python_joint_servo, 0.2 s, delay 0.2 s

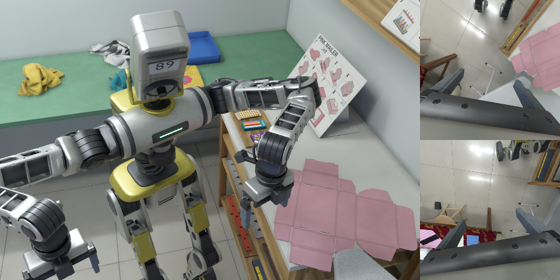R joints 152 75 -131 105 -72 105 -154, 361 -400 326, 0 0 -100, 0 100 0, 110. L joints 117 19 -96 79 -66 97 -119, 462 57 342, 0 0 -100, 0 100 0, 110. Torso joints 425. Base. Camera 906 -412 1121, -62 43 -66, 56 83 0
right.servo_j([2.652, 1.311, -2.293, 1.825, -1.252, 1.836, -2.681])
right.gripper.move(0.110)
left.servo_j([2.034, 0.323, -1.672, 1.387, -1.148, 1.698, -2.071])
left.gripper.move(0.110)
torso.move(0.425)
base.move(0.000, 0.000, 0.000)

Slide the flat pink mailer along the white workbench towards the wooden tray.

right.servo_j([2.651, 1.310, -2.293, 1.823, -1.252, 1.834, -2.682])
left.servo_j([2.033, 0.322, -1.672, 1.384, -1.148, 1.699, -2.073])
base.move(0.010, 0.001, 0.177)
